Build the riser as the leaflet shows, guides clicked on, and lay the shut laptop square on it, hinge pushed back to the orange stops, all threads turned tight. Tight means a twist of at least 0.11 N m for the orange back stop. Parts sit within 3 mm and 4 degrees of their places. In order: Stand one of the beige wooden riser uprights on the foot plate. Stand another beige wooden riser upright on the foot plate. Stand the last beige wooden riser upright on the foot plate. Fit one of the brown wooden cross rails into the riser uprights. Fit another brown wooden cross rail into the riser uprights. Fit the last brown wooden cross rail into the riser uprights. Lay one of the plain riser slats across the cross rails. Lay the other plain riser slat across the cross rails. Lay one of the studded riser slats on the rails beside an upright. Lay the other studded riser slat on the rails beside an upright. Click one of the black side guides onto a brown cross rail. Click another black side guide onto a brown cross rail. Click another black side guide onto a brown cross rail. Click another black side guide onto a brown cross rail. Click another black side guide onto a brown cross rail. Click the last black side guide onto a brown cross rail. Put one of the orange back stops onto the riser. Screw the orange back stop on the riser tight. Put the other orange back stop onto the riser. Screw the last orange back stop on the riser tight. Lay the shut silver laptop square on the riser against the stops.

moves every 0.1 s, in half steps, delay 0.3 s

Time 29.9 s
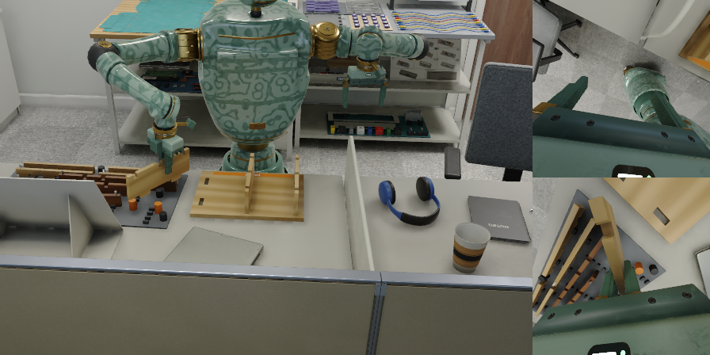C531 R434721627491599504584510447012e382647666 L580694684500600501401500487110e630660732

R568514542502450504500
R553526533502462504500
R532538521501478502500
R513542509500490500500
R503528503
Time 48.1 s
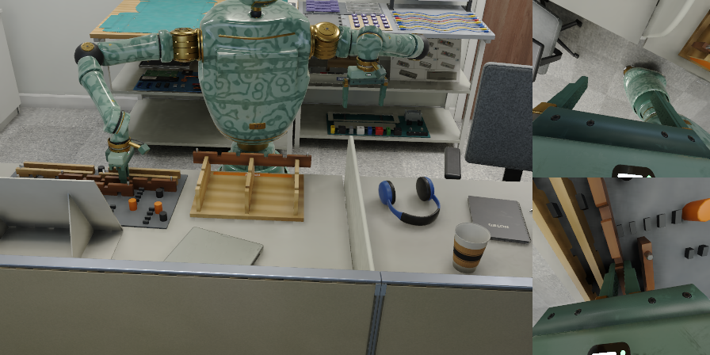C531 R390743639500600500492500400012e359659698 L580694684499600501401500487110e630660732

R508408498
R525402497
R548412495
R574436493
R595462491
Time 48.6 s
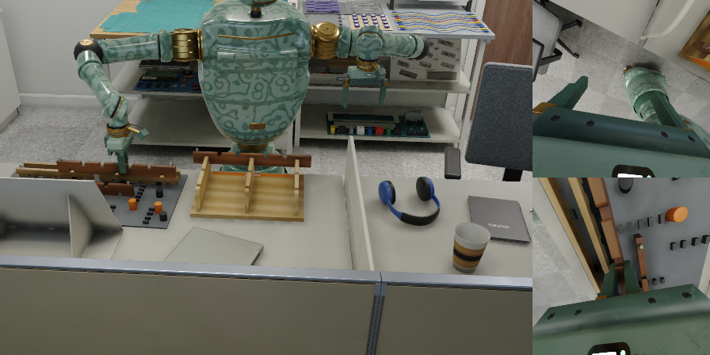C531 R393725639500600499491499400012e357657702 L580694684500600501401500487110e630660732

R605484494e533472428
R609496492500498500500
R608500490499498498500
R609502492
R609500492499498498500
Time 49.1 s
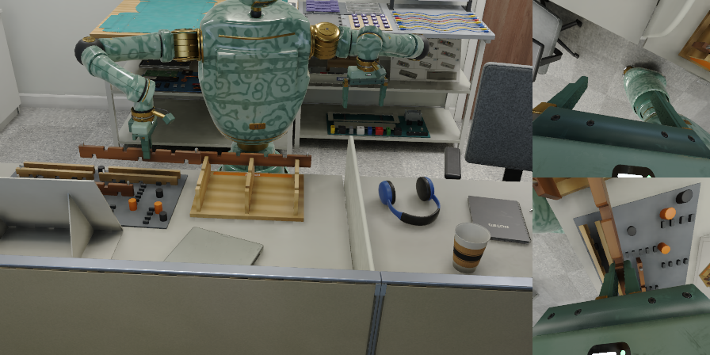C531 R417716637499600500492500400012e364651686 L580694684500600501401500487110e630660732

R609500492
R609500492
R609502492
R610502491499498498500
R610502491
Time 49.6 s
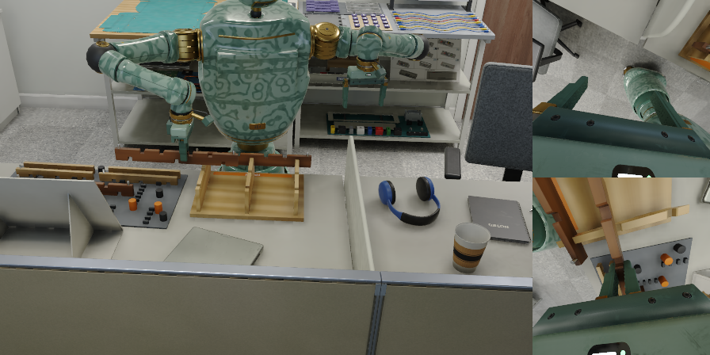C531 R446717634500600500493500400012e381649666 L580694684500600501401500487110e630660732

R608500490499498498500
R608500490
R608500490
R608502490
R595500491497498499500
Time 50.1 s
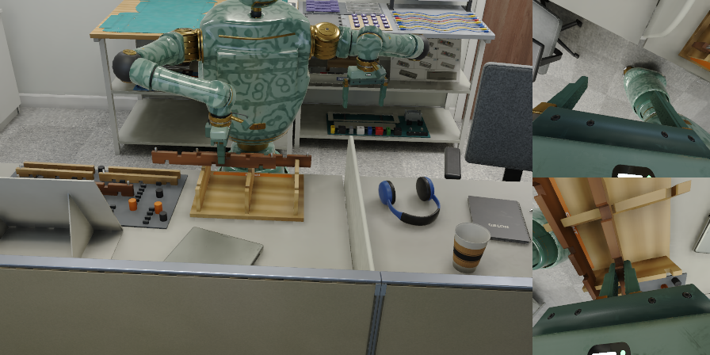C531 R475717632500600501494501400012e405650651 L580694684500600501401500487110e630660732

R574500494
R547500496
hold
R504498500
hold
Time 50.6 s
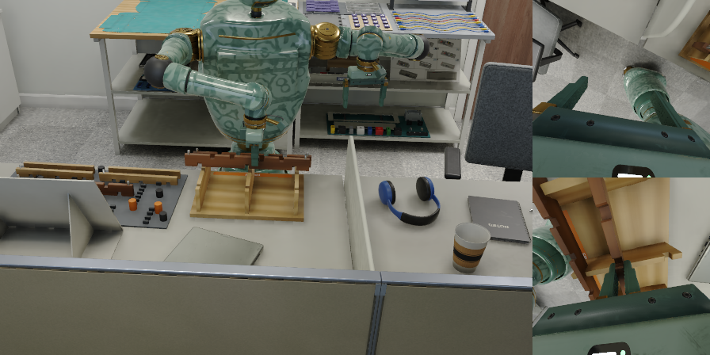C531 R497718631500600500495500400012e426651647 L580694684500600501401500487110e630660732

hold
R498510501
R496520502
R496522502
R499518503
R501518502
